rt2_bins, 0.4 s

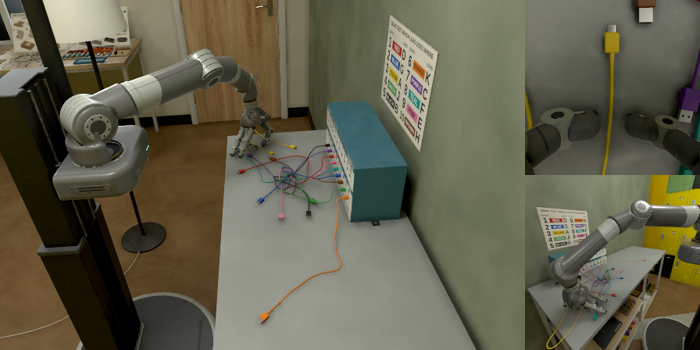R 509 529 6, 14 -21 -97, -79 -61 3, 21, tips 0 -23 158, 30 124 158, 0 21 160, -30 123 159. Base. Camera 509 -1015 893, 0 83 -55, 100 -4 -5

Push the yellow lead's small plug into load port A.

0 127 127 129 128 128 128 219 128 128 128 128 128 128 128 128 128 128 129 126 128 128 128
